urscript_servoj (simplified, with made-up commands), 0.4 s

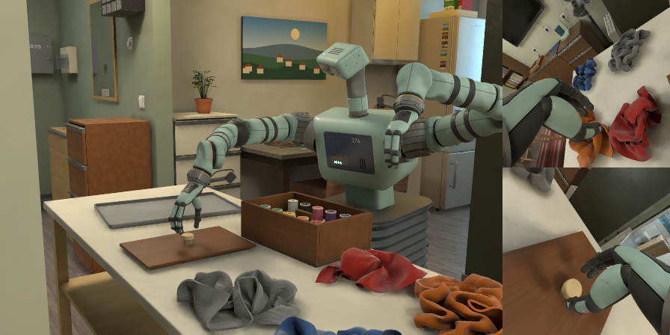R joints 102 29 -84 47 91 -63 60, 744 -65 61, 0 0 -100, 100 8 0, 44, tips 12 11 105, 18 68 106, 4 68 105. L joints 111 102 -75 110 113 -93 79, 520 387 261, 0 0 -100, -96 -28 0, 21, tips 12 -23 104, 18 -56 105, 3 -56 105. Torso joints 163. Base. Camera 1515 948 442, -69 -70 -17, -71 70 0
right: servoj([1.7831, 0.4987, -1.4604, 0.8132, 1.5918, -1.1031, 1.0531])
right: rq_move(115)
right: set_thumb([0.012, 0.011, 0.105])
right: set_index([0.018, 0.068, 0.106])
right: set_middle([0.004, 0.068, 0.105])
left: servoj([1.9342, 1.7807, -1.3057, 1.9161, 1.9730, -1.6317, 1.3787])
left: rq_move(189)
left: set_thumb([0.012, -0.023, 0.104])
left: set_index([0.018, -0.056, 0.105])
left: set_middle([0.003, -0.056, 0.105])
set_torso([0.163])
set_base([0.000, 0.000, 0.0000])

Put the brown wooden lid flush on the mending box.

right: servoj([1.7470, 0.4797, -1.4712, 0.8006, 1.5465, -1.0616, 1.0574])
right: rq_move(114)
right: set_thumb([0.013, 0.011, 0.105])
left: rq_move(188)
left: set_thumb([0.013, -0.023, 0.104])
set_base([0.000, 0.000, 0.0001])
